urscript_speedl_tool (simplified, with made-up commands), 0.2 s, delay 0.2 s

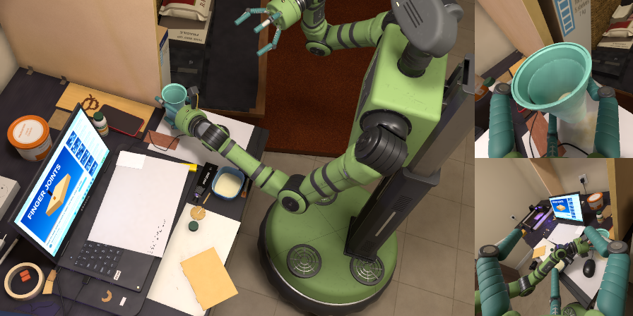R 104 992 966, -76 22 -61, -62 1 78, 102. L -118 1293 960, -63 30 71, 72 -10 68, 87. Camera 1379, 6 86 51, 100 -7 0

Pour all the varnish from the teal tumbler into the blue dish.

right: speedl(in_tool([0.000, 0.000, 0.000, 0.00, 0.00, 0.00]), a=5)
right: rq_move(0)
left: speedl(in_tool([-0.018, -0.082, -0.209, 0.29, 0.01, 0.06]), a=5)
left: rq_move(46)
